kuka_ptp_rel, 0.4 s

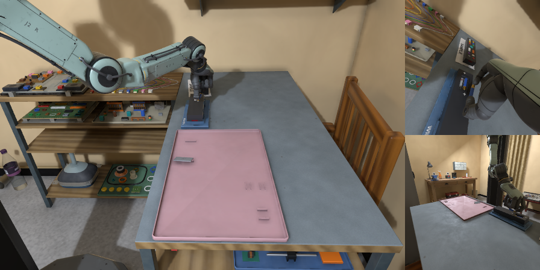R joints -30 36 60 20 -64 -35, 651 428 877, 1 0 -100, 48 88 1, 22, tips 22 28 129, 22 85 131, 8 52 81, -13 50 72. Torso joints 702. Camera 433 -659 1359, 17 84 -52, 98 -22 -3

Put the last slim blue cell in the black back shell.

PTP_REL {A1 -2.05, A2 4.89, A3 -12.02, A4 5.30, A5 3.87, A6 -10.36}
GRIP(18.1)
